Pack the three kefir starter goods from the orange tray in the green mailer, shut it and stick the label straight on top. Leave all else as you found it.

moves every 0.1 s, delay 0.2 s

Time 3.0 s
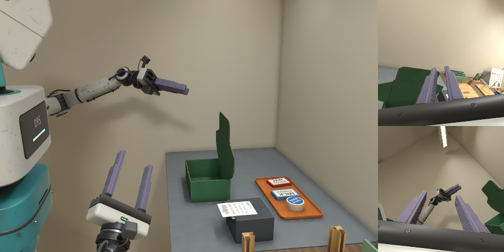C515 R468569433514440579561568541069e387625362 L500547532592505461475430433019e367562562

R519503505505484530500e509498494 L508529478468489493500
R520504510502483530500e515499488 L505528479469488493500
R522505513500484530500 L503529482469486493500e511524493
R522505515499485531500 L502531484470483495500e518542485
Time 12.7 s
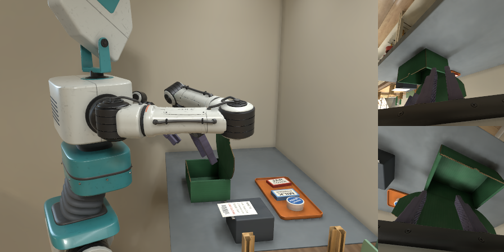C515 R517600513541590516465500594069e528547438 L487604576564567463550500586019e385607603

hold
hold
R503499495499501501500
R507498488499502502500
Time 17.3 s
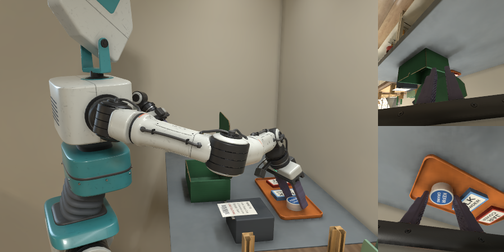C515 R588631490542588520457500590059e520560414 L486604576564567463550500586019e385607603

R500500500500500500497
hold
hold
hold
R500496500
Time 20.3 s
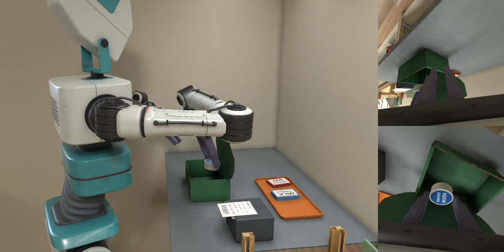C515 R520608529537592513465500594055e528551453 L486604576564567463550500586019e385607603

R495504532502502495500
R497502520502502497500e494499519
R499501509e498496507
Re500500500
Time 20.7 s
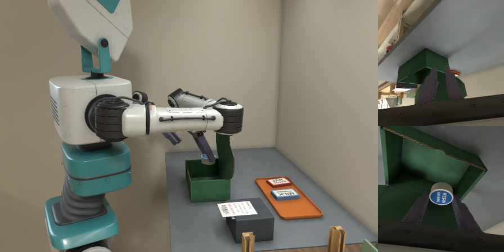C515 R518610543544589513469501595055e525552469 L486604576564567463550500586019e385607603

hold
hold
hold
hold
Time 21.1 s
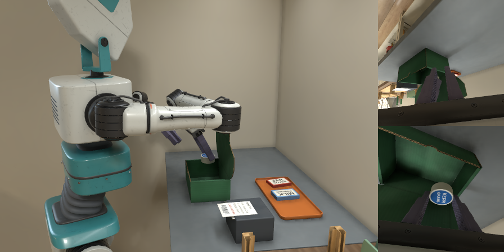C515 R518610545545588514470500595055e525552470 L486604576564567463550500586019e385606602

R500504500
R500510499
R499520499
R499527499
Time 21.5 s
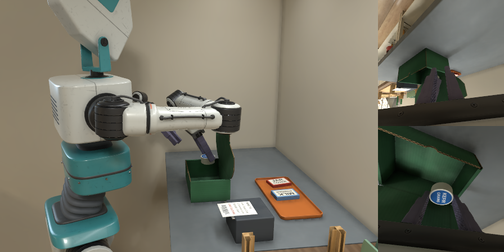C515 R518613544545588514470500595055e525553470 L486604576564567463550500586019e385606602

R499532499
R500532500e499513499
R500527500
R500520500
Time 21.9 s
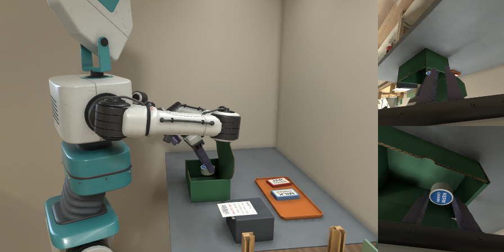C515 R518625544545588514470500595055e524560469 L486604576564567463550500586019e385607603

R499512500
R500506500500500500507
R500503500
hold
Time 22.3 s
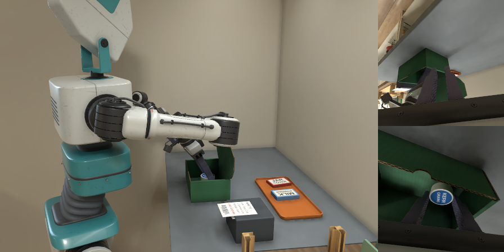C515 R518631544545588514470500595056e524563469 L486604576564567463550500586019e385607603

hold
R500499500
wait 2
R500500500
hold
R500499500
R500493500
R500485500
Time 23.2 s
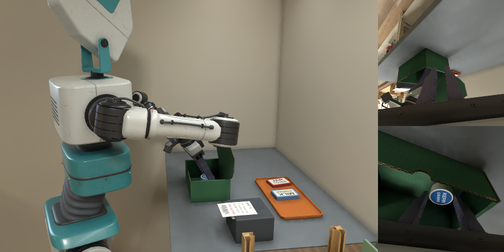C515 R518631544545588514470500595062e524563469 L486604576564567463550500586019e385607603

R500472500
R500460499
R501455493500499501500e505474494
R502457485499498501500
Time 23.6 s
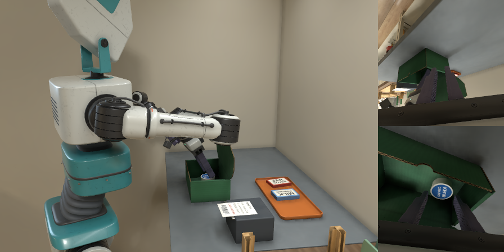C515 R518622544545588514470500595062e525558469 L486604576564567463550500586019e385607603

R502464473499497502500
R503472461499496503500
R503477453498496504500
R503479449498497504504
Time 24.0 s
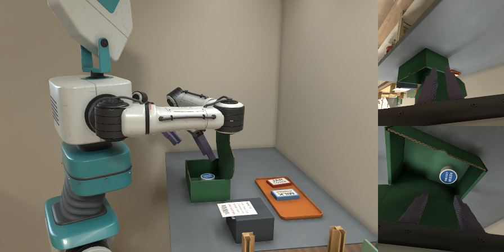C515 R518603533541590516465499594062e528549457 L486604576564567463550500586019e385607603

R505477450498497504500
R509475451498498503500e497486445
R515473455499499502500
R522471459499500502500
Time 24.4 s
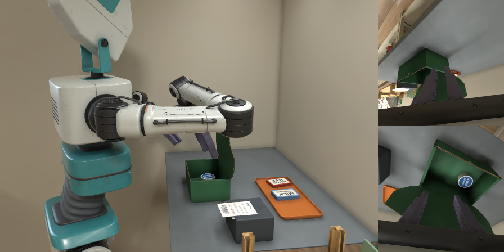C515 R519594514536592516461499592066e527545434 L486604576564567463550500586019e385607603

R530473465499501501500
R538477472500503500500
R545486483500504500500
R549496493500504500500
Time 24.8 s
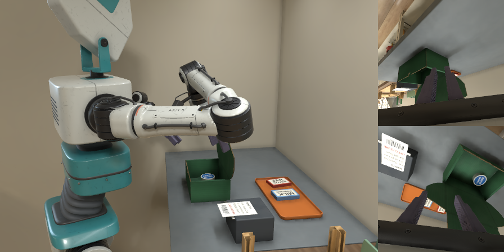C515 R531581495535592516462498593066e521542414 L486604576564567463550500586019e385607603

R550510504499505500500
R549520512499506500500
R546527518499505500500e508508520
R542532520499505500500e508508522
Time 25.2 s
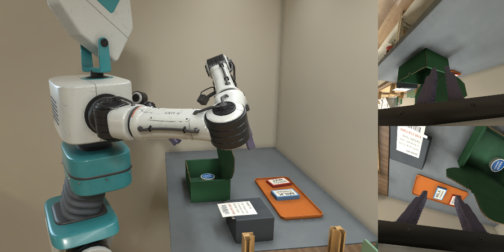C515 R552584494534593513469498595066e521545414 L486604576564567463550500586019e385607603

R539536521499505500500
R536539521499505501500
R533542520499505500500
R529545518499505499500
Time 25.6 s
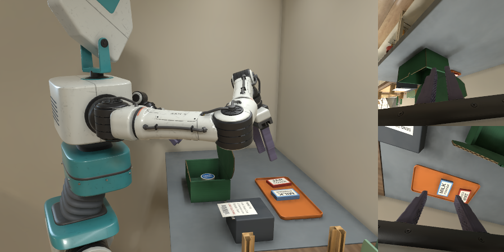C515 R570599501533594509476499597066e525549425 L486604576564567463550500586019e385607603

R523545517500504498500
R518542516501504497500
R511532512501503497500e500512513
R506521508501502497500e500505507
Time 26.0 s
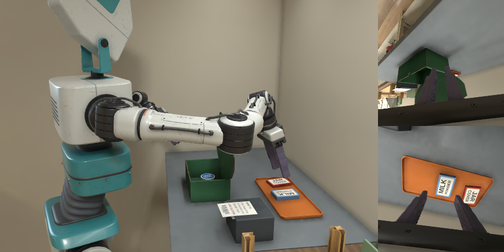C515 R581617507534594506483500598066e527557435 L486604576564567463550500586019e385607603

R502509504e500503503
R500503502
hold
hold
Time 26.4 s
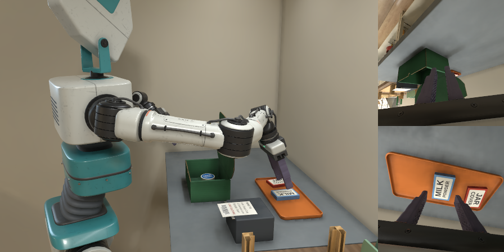C515 R583623509537593506484500599066e527559437 L486604576564567463550500586019e385607603

hold
hold
R501503500
R503507501
R504513502500501500500
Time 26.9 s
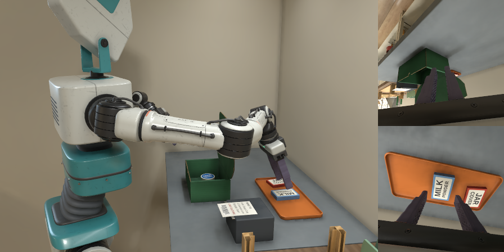C515 R583624509537593506484500599066e527559437 L486604576564567463550500586019e385607603

R505518502
R504519501
R502518500500500500497
R501513500500500500496
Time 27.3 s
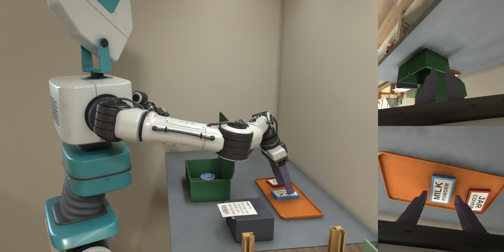C515 R585631510537593505485500599066e527562439 L486604576564567463550500586019e385607603

R500508500
hold
hold
R501500500500500499497
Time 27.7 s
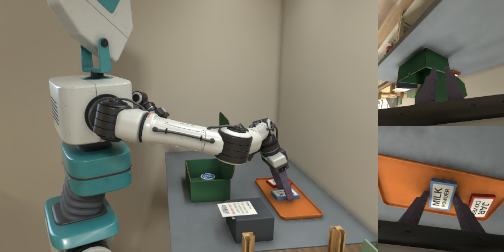C515 R585634510537593505485500599062e527564440 L486604576564567463550500586019e385607603

hold
R500500500500500500497
hold
R500500500500500500497
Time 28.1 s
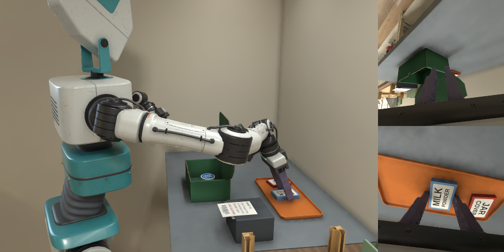C515 R585634510537593505485500599056e527564440 L486604576564567463550500586019e385607603

hold
R500500500500500500497
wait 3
R500495500
R499490499
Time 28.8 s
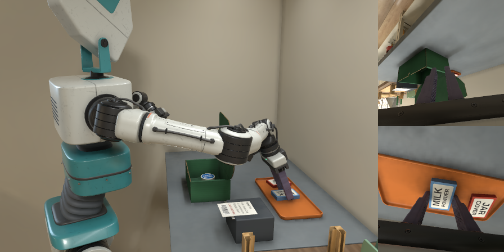C515 R585634510537593505485500599053e527564440 L486604576564567463550500586019e385607603

R498481495500500501500
R495475488500499503500
R489472478500498505500e500483475
R483473467499498506500
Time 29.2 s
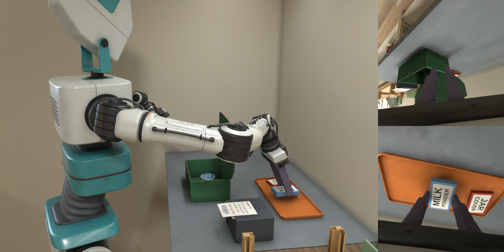C515 R584627508535593506485500599053e527561436 L486604576564567463550500586019e385607603

R476477460498499506500
R470481458498500505500
R464483458499500504500
R461485460499501504500
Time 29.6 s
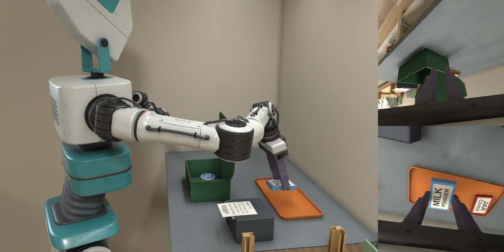C515 R571615490528596505483500599053e524555420 L486604576564567463550500586019e385607603

R457488463499502504500
R454490467499502504500
R450492473499502505500
R447494480498502506500e487491478
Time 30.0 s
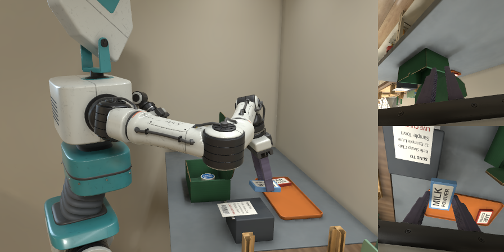C515 R551610476523597504485499599053e515553403 L486604576564567463550500586019e385607603

R445496490498502506500e493494490
R445498501498503506500e502498503
R449500515498503505500
R457500529
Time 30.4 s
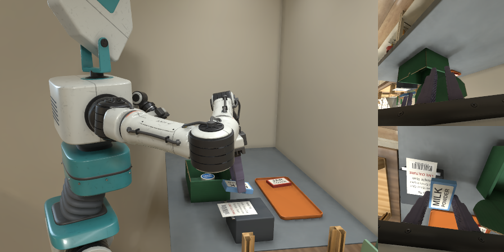C515 R531608474517599502488500599053e511550398 L486604576564567463550500586019e385607603

R468500542500501500500
R479500550501500497500
R489502554502500494500
R496504555502500492500e515502561
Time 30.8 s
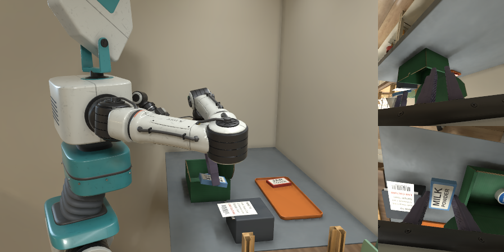C515 R517608494519598502490500599053e523552418 L486604576564567463550500586019e385607603

R502507552503500490500e507501559
R506508547503500489500
R506508533502500491500
R505506520501500494500
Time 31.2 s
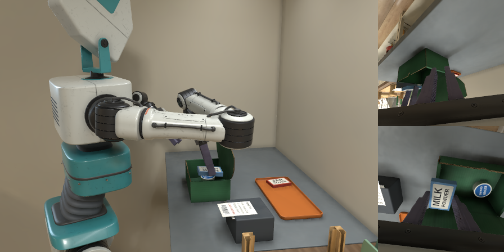C515 R519611516533594503490500600053e528553443 L486604576564567463550500586019e385607603

R503503509501500497500
hold
hold
R500505500
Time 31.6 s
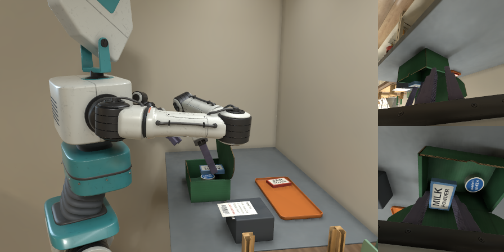C515 R520613519537593503491500600053e528554449 L486604576564567463550500586019e385607603

R501511501
R501519501
R500527501
R500532501
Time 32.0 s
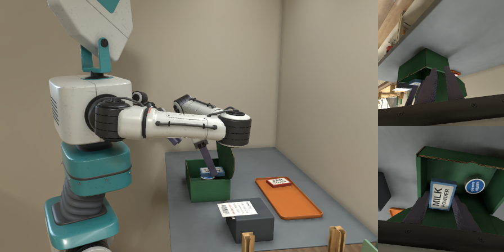C515 R520619519537593504490500600053e528557449 L486604576564567463550500586019e385607603

R500533501e497515501
R500527500e497510502
R500520500
R500512500
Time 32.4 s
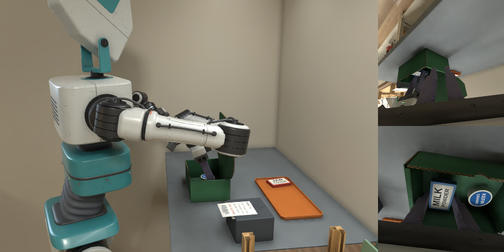C515 R520631520537593503490500600053e527563449 L486604576564567463550500586019e385607603

R500506500500501500507
hold
R500501500
hold
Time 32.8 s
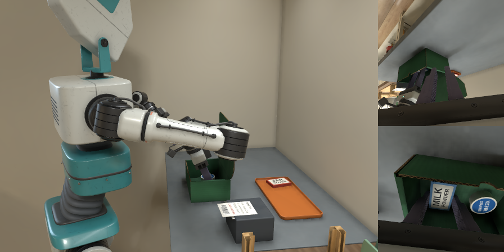C515 R520634520537593503491500600053e527565449 L486604576564567463550500586019e385607603

hold
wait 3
R500494500
R500486500
R500473500
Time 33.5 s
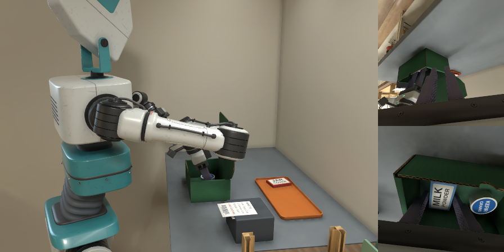C515 R520634520537593503491500600060e527565449 L486604576564567463550500586019e385607603

R500463500
R501458497500499500500e504477497
R503458493e504476492
R506467482499497501500
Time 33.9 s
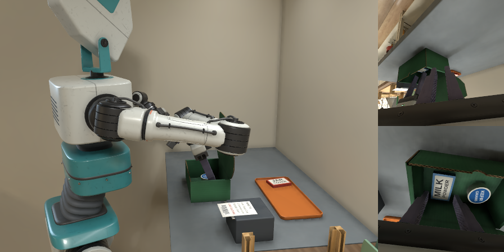C515 R520621519537593503491500600060e528558449 L486604576564567463550500586019e385607603

R508479471499495503500
R509491459499494504500
R509499452498493505500
R509501448497492505500
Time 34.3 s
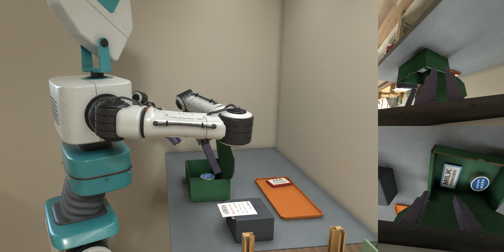C515 R523608507533594506484500599060e527552433 L486604576564567463550500586019e385607603

R509501448497492505503
R514500451498493504500
R522499456499494502500
R532499466500495500500
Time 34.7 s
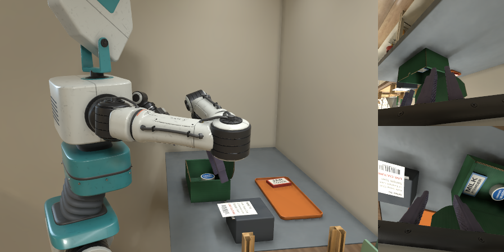C515 R526609487526596506473501596060e517551406 L486604576564567463550500586019e385607603

R541499479501495497500
R547499496503496496500
R549499511503498495500e506498506
R546500524502499495500
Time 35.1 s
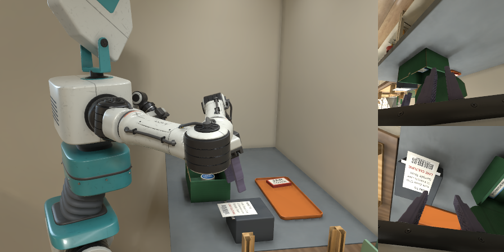C515 R540608474527596510466500594063e507550394 L486604576564567463550500586019e385607603

R541500533
R536502540501500498500
R531504544500501499500
R527506547
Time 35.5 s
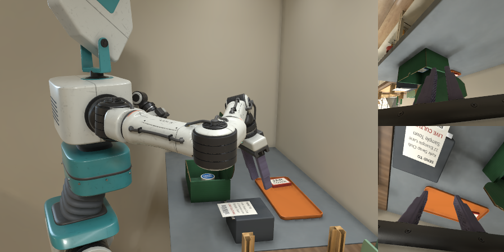C515 R562609486531594513464499593063e517551406 L486604576564567463550500586019e385607603

R524508549499502499500
R520511550
R518513550500502499500e510504554
R515515550501503499500e506503553
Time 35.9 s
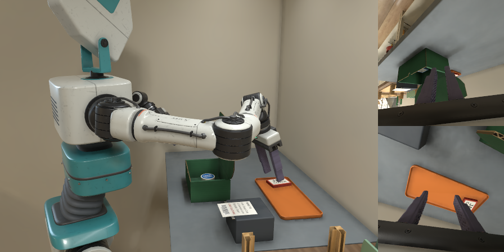C515 R573611503531594511466500594063e526554428 L486604576564567463550500586019e385607603

R513516550501504498500
R511516547501504497500
R508516542501503497500
R504512531501502497500
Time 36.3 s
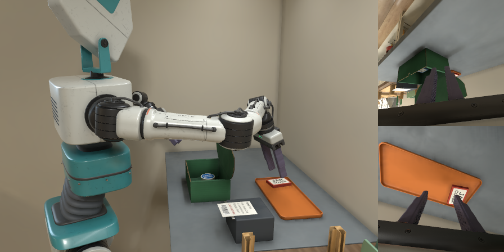C515 R581618523533594510470500596063e528556450 L486604576564567463550500586019e385607603

R502508520501502498500
hold
R499501504
hold
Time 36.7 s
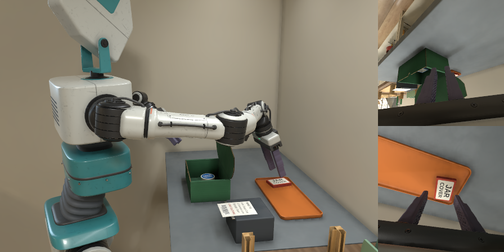C515 R583623534535593509474500596063e527558460 L486604576564567463550500586019e385607603

hold
R501502500
R503505501
R504510502
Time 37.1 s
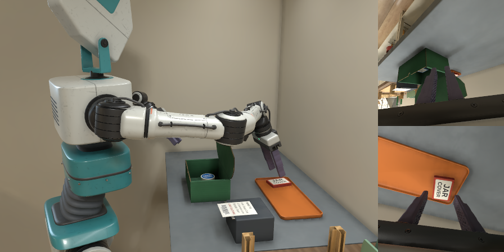C515 R583623535536593510474500597063e527558460 L486604576564567463550500586019e385607603

R505513503
R504515503
R503515502
R502515501
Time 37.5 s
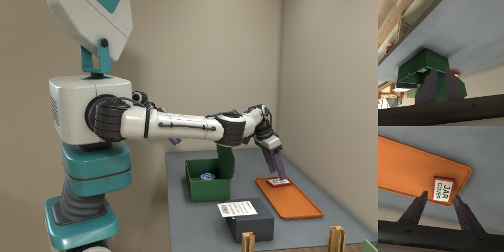C515 R585628535536593510474500597063e526561463 L486604576564567463550500586019e385607603

R501512500
R500508500
R500505500
hold
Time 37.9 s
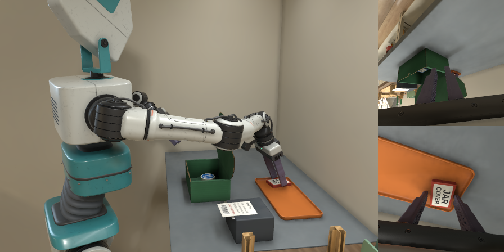C515 R586633536536593510474500596063e525563464 L486604576564567463550500586019e385607603

hold
R500500500500500500497
R500500500500500500496
hold
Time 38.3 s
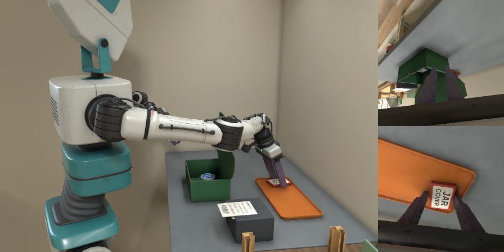C515 R586634536536593510474500597062e525564464 L486604576564567463550500586019e385607603

R500500500500500500497
hold
R500500500500500500497
hold
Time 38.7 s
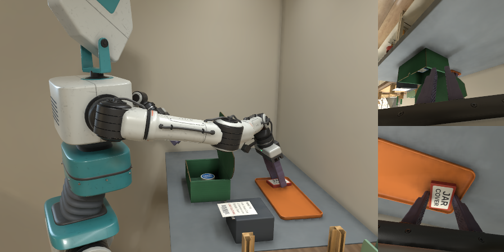C515 R586634536536593510474500597054e525564464 L486604576564567463550500586019e385607603

R500500500500500500497
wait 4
R500496500
R500490499
R499483494e504490490
